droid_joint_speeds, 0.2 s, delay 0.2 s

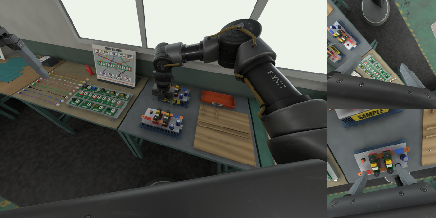R joints 100 6 -111 85 -70 11 15, 550 -70 1030, 1 0 -100, -43 -90 -1, 80. L joints 160 37 -130 114 -81 51 164, 399 320 1362, 0 0 -100, -22 98 0, 110. Torso joints 842. Base. Camera 124 -11 1531, 61 -8 -79, -14 -99 0

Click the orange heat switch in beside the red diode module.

[-0.02, 0.03, 0.05, 0.01, -0.04, -0.03, -0.02, 0.28, 0.01, -0.02, 0.01, 0.00, 0.00, 0.02, 0.01, 0.00, -0.003, 0.000, 0.000, 0.00]
